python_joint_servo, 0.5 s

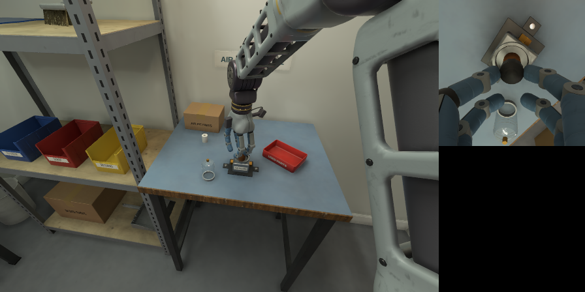R joints -23 30 98 0 52 166, 833 225 97, 0 1 -100, -80 -60 -1, 23, tips 18 -19 147, 18 20 147, -18 18 146, -18 -17 147. Torso joints 320. Camera 325 204 505, 78 13 -61, 16 -99 0
arm.servo_j([-0.404, 0.526, 1.706, 0.007, 0.904, 2.894])
arm.gripper.move(0.023)
arm.move_thumb(0.018, -0.019, 0.147)
arm.move_index(0.018, 0.020, 0.147)
arm.move_middle(-0.018, 0.018, 0.146)
arm.move_ring(-0.018, -0.017, 0.147)
torso.move(0.320)

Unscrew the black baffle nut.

arm.servo_j([-0.396, 0.509, 1.735, 0.008, 0.893, 2.379])
arm.gripper.move(0.006)
arm.move_thumb(0.018, -0.007, 0.142)
arm.move_index(0.018, 0.002, 0.139)
arm.move_middle(-0.018, 0.003, 0.140)
arm.move_ring(-0.018, -0.002, 0.140)
